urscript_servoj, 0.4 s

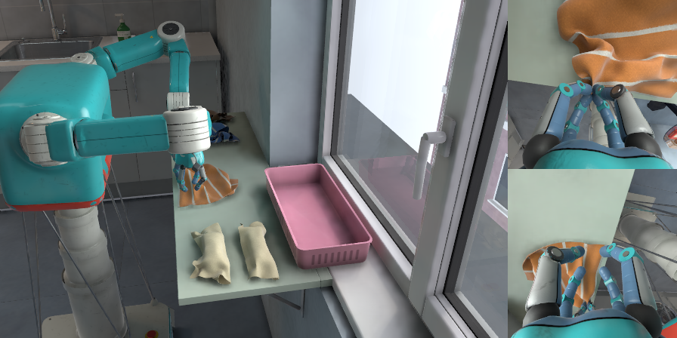R joints 94 40 -89 115 95 -71 -52, 354 -72 85, -7 5 -100, -80 60 9, 35, tips 0 -24 123, 23 0 124, 0 24 123, -24 0 123. L joints 102 44 -105 123 -89 60 60, 339 123 58, -2 0 -100, 82 -57 -2, 3, tips 0 8 122, 10 0 121, 0 -8 121, -7 0 122. Torso joints 378. Base. Camera 335 -1285 768, 15 87 -47, 98 -18 -1
servoj([1.6491, 0.6995, -1.5591, 1.9986, 1.6665, -1.2319, -0.9083]) # right
rq_move(184) # right
set_thumb([0.000, -0.024, 0.123]) # right
set_index([0.023, 0.000, 0.124]) # right
set_middle([0.000, 0.024, 0.123]) # right
set_ring([-0.024, 0.000, 0.123]) # right
servoj([1.7785, 0.7748, -1.8285, 2.1483, -1.5584, 1.0416, 1.0557]) # left
rq_move(248) # left
set_thumb([0.000, 0.008, 0.122]) # left
set_index([0.010, 0.000, 0.121]) # left
set_middle([0.000, -0.008, 0.121]) # left
set_ring([-0.007, 0.000, 0.122]) # left
set_torso([0.378])
set_base([0.000, 0.000, 0.0000])

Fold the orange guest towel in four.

servoj([1.6927, 0.6352, -1.5874, 2.0439, 1.5912, -1.2549, -0.7133]) # right
rq_move(185) # right
set_middle([0.000, 0.025, 0.124]) # right
set_ring([-0.024, 0.000, 0.124]) # right
servoj([1.7486, 0.7820, -1.8516, 2.1433, -1.6013, 1.0262, 1.0518]) # left
rq_move(255) # left
set_thumb([0.000, -0.013, 0.107]) # left
set_index([-0.016, 0.000, 0.102]) # left
set_middle([0.000, 0.017, 0.101]) # left
set_ring([0.021, 0.000, 0.098]) # left
